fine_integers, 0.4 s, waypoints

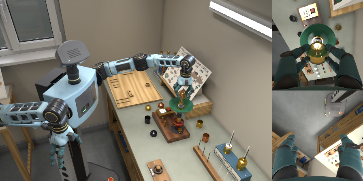R 271 -389 424, 0 0 -100, 0 100 0, 112, tips 19 -66 131, 19 66 131, -19 66 131, -19 -66 131. L 607 281 338, 0 0 -100, 90 43 0, 37, tips 19 26 131, 19 -27 131, -19 -28 131, -19 28 131. Base. Camera 754 -841 1175, -30 75 -59, 93 37 0
27123,-38926,42356,14,-31396,-24,11170,1858,-6585,13116,1857,6571,13121,-1857,6571,13121,-1857,-6570,13121,60718,28086,33824,-16833,-26520,-12,3721,1908,2628,13072,1857,-2713,13073,-1857,-2769,13073,-1857,2750,13067,0,0,0

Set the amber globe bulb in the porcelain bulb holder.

27128,-38952,42346,14,-31403,-24,11170,1858,-6583,13117,1857,6567,13123,-1857,6567,13123,-1857,-6567,13123,60678,28116,33556,-16837,-26495,-7,2226,1808,2128,12972,1957,-1713,12873,-1757,-1669,12873,-1757,1650,12867,6,-11,2
